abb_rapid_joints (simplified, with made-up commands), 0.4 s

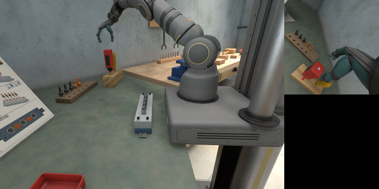R joints 28 46 -45 47 62 75 -58, 508 -365 1138, 0 0 -100, 100 -7 0, 62, tips 13 2 104, 20 77 106, 5 76 105. Torso joints 579. Base. Camera 214 516 1167, 10 -91 -39, -100 -9 -4
MoveAbsJ [28.0,46.1,-44.9,46.8,61.8,75.0,-57.9], v10, fine, tool0;
g_MoveTo 61.7;
Set_thumb [13.1,2.2,104.2];
Set_index [20.2,76.7,105.5];
Set_middle [5.5,76.4,105.1];
Set_torso [579.5];
Set_base [0.0,0.0,0.0];

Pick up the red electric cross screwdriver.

MoveAbsJ [24.0,43.4,-44.3,58.6,61.5,68.6,-63.3], v150, fine, tool0;
g_MoveTo 53.7;
Set_thumb [13.1,6.7,104.2];
Set_index [20.2,74.7,105.5];
Set_middle [5.5,73.5,105.1];
Set_base [0.2,0.0,0.0];
